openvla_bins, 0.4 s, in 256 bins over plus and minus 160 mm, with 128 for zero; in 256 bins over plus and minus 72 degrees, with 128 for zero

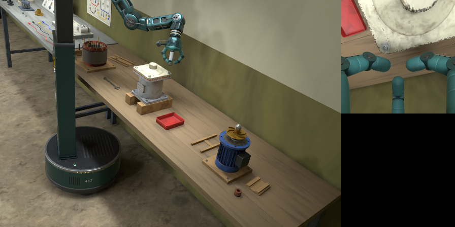R 2 -276 1882, -13 85 51, 13 -49 86, 26, tips 0 -21 136, 19 11 137, -18 11 137. Base. Camera 986, 13 -85 -51

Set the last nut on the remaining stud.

128 88 195 131 106 117 46 128 128 128 128 128 128 128 128 128 128 128 128
